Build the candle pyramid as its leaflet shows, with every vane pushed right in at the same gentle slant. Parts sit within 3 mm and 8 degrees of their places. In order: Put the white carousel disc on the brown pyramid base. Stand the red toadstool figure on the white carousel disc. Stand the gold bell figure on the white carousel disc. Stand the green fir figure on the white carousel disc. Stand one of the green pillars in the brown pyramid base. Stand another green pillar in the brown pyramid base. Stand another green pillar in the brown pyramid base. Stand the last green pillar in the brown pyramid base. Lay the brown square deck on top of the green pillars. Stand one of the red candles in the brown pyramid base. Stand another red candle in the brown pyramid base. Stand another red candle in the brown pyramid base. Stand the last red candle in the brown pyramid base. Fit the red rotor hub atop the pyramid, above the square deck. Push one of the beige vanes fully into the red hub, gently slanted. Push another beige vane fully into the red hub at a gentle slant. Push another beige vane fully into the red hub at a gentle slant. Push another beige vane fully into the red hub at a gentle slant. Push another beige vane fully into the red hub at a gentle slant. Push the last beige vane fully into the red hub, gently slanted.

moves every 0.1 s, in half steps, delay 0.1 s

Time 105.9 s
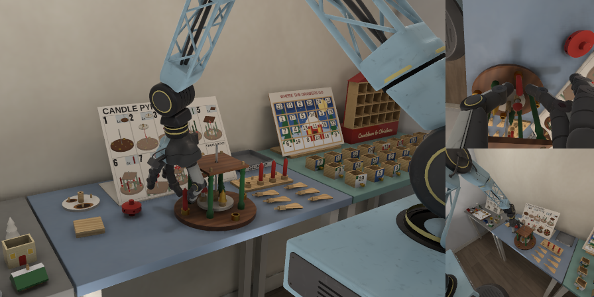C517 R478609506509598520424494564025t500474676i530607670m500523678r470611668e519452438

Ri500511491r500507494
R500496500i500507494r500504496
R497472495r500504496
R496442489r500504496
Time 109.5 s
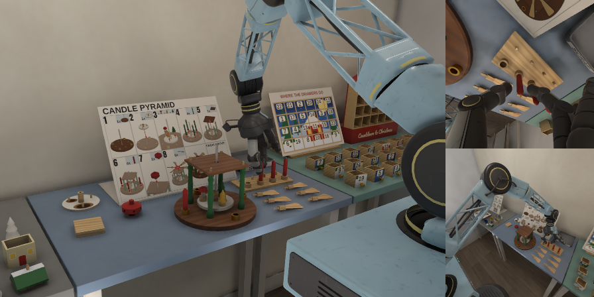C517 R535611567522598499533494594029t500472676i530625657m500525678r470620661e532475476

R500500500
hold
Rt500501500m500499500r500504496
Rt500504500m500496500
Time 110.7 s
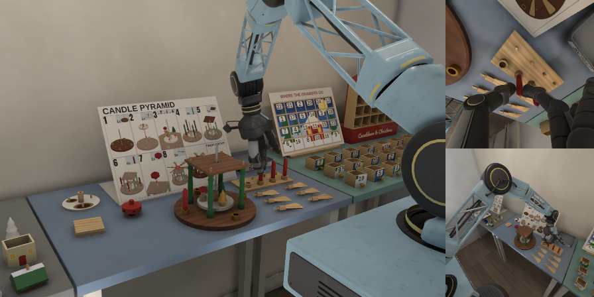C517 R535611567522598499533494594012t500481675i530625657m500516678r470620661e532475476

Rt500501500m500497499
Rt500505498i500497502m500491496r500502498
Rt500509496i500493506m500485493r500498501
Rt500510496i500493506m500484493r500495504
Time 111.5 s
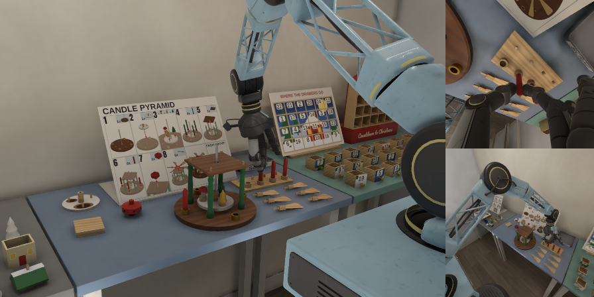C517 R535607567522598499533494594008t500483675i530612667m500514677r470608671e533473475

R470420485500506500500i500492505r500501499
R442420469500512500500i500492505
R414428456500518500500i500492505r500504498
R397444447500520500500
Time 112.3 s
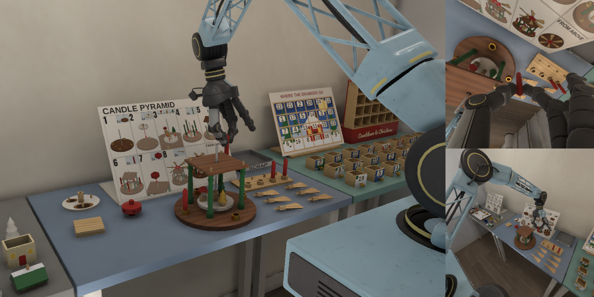C517 R500583549520598494556493583008t500483675i530599675m500514677r470608670e521463456

R410506453498518501500
R433534465500514500500i500501499r500500499
R459556478500508500500
R481568491498504501500i500500499r500499500
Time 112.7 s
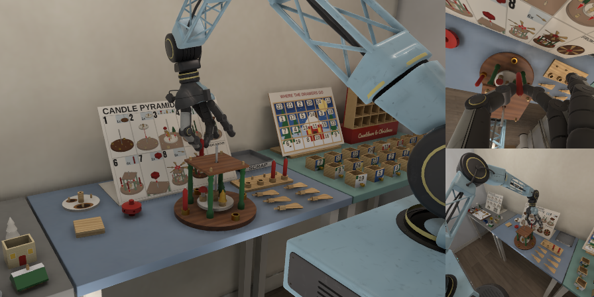C517 R486589541520598492564493576008t500483675i530599675m500514677r470606671e513468454

R494568497i500498501r500494503
R502562499i500496501r500492504
R502552499
R501530502i500497501r500494503
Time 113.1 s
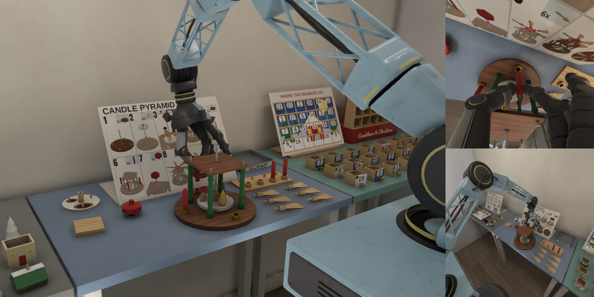C517 R485602541520598491565494576008t500483675i530596676m500514677r470599674e510474457

hold
hold
hold
R502508499
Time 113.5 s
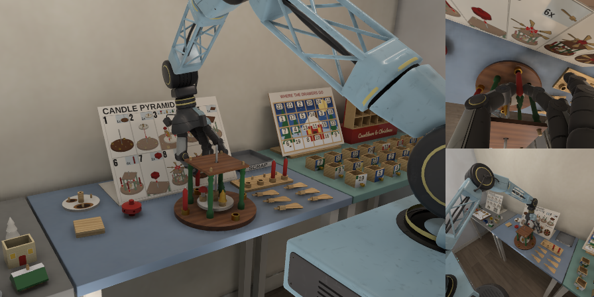C517 R485603541519598491565494576008t500483675i530595676m500514677r470595676e510475457

R502516499500502500500
R500520500
R500516500
R500508500
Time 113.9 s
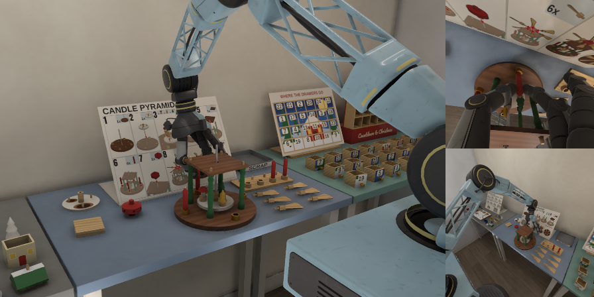C517 R485606541519598491565494576008t500483675i530595676m500514677r470595676e510476458

hold
hold
hold
R499510498
R499518498499500498500
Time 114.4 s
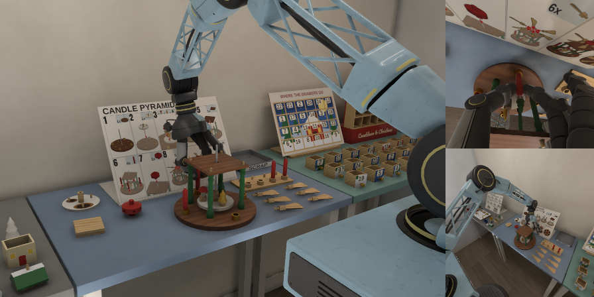C517 R485607541519598491565494576008t500483675i530595676m500514677r470595676e509477458

R500514500
R500504500
R502500499
hold
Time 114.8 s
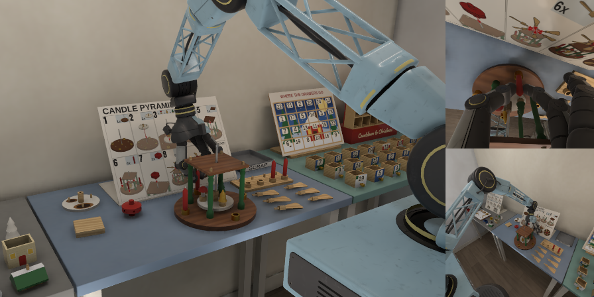C517 R485609541520598491565494576008t500483675i530595676m500514677r470595676e509478459

Rt500508497m500488495r500499500
Rt500503499m500496499r500499500
Rt500499500m500501500r500501500
Rr500501500
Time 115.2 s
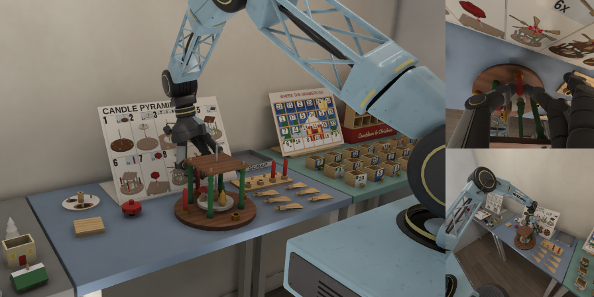C517 R485609541520598491565494576011t500481675i530595676m500516678r470596676e509478459

Rt500499500
Rt500499500m500500499
Rt500497500m500502500
Rt500492500i500510495m500508500r500509495
Rt500491500i500519489m500509500r500517490
Rt500494500i500520488r500517490
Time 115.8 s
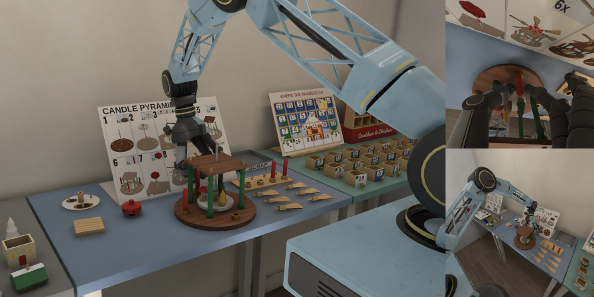C517 R485610541520598491565494576023t500475676i530603672m500522677r470603672e509478459

Ri500518488m500503500r500516489
Ri500513491r500513490
R500496500i500508494r500510492
R495474503i500504496r500507495
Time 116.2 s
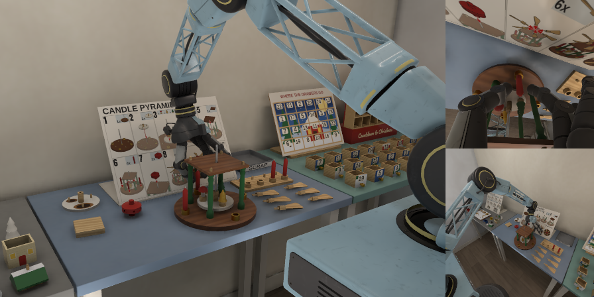C517 R485610541520598491565494576029t500473676i530622659m500525677r470620661e509478459

R495448507500504500500m500500501
R521438525499520498500
R554444545498538497500
R587460562495554496500r500502498
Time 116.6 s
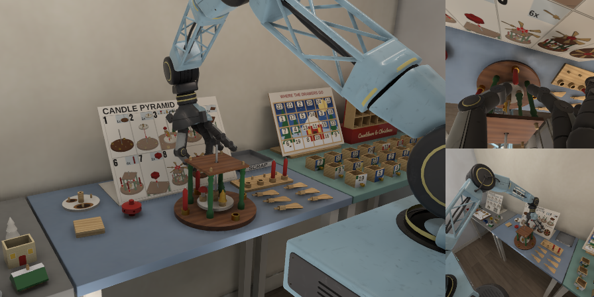C517 R489598546520597488575493565029t500473676i530624657m500525678r470623659e512475460

R604478567494564497500i500501500
R612490569493566500500
R614494568493566500500
R613494566493566500500r500503497e555534565
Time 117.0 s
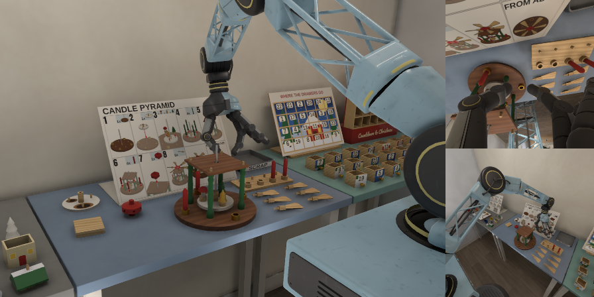C517 R509595558513596477596494529029t500473676i530625656m500525678r470623659e520479470

R612496564493566500500
R611498563494564501500
R612500560494562501500
R604510555494560501500
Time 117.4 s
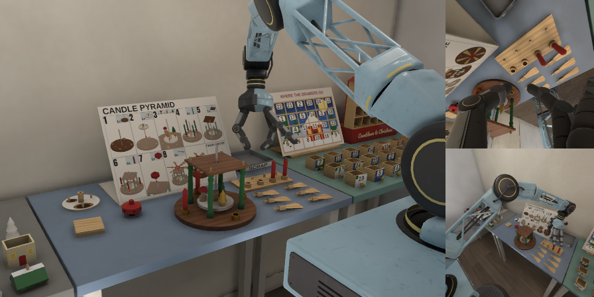C517 R536593573498595468597494475029t500473676i530625657m500525678r470622659e537488488

R592522546495554503500
R556536521498534504500
R519544496501514502500
R494532490
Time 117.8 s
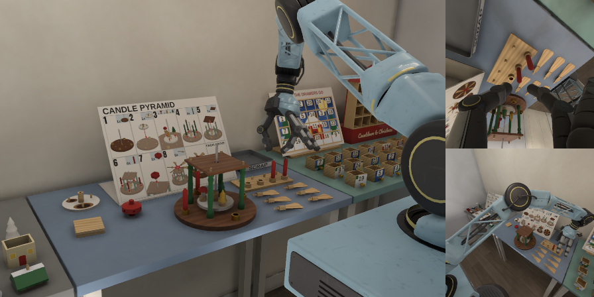C517 R548601579487594467586494450029t500473676i530625657m500525678r470622659e546493495

hold
hold
hold
hold
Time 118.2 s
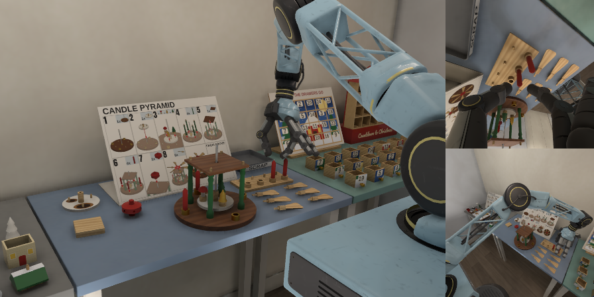C517 R548602578487594468586494450029t500473676i530625657m500525678r470622659e545493494

hold
R497520490
R494540482
R493546481
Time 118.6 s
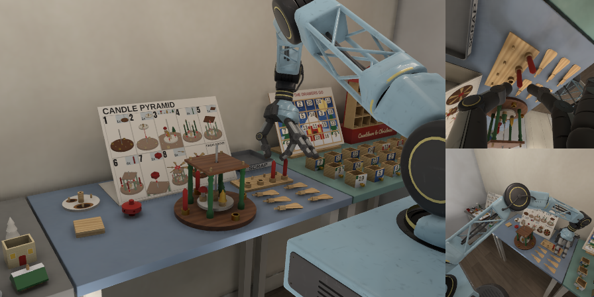C517 R547606576487594468586494450029t500473676i530625657m500525678r470622659e544494494

R494536485
R497520490
hold
hold
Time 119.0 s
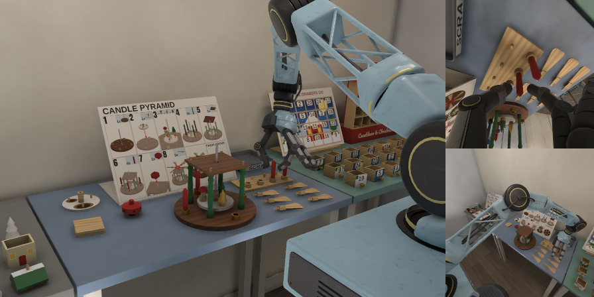C517 R546611574488594468586494450029t500473676i530625657m500525678r470622659e543494494

hold
Rt500501501m500498500r500502498
Rt500504501m500494500
Rt500504500
Rt500506500m500494500r500503497
